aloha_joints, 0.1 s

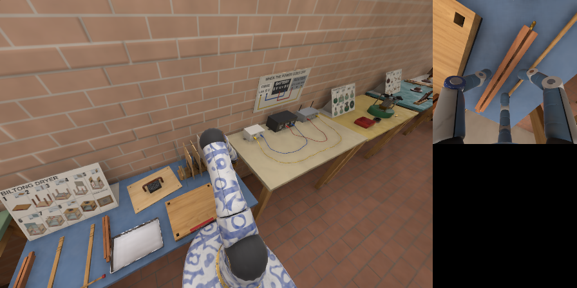R joints 8 61 -28 100 54 38 20, 464 -203 769, 0 10 -99, -1 -99 -10, 53, tips 0 -35 147, 29 17 147, -30 17 147. Torso joints 586. Base. Camera 14 112 1617, 66 -35 -67, -47 -88 0
[0.136, 1.071, -0.492, 1.739, 0.938, 0.663, 0.351, 0.37, 0.000, -0.035, 0.147, 0.029, 0.017, 0.147, -0.030, 0.017, 0.147, 0.586, 0.000, 0.000, 0.000]

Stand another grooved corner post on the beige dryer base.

[0.150, 1.106, -0.471, 1.719, 0.952, 0.644, 0.342, 0.37, 0.000, -0.035, 0.147, 0.030, 0.017, 0.147, -0.030, 0.017, 0.146, 0.586, 0.000, 0.000, 0.000]
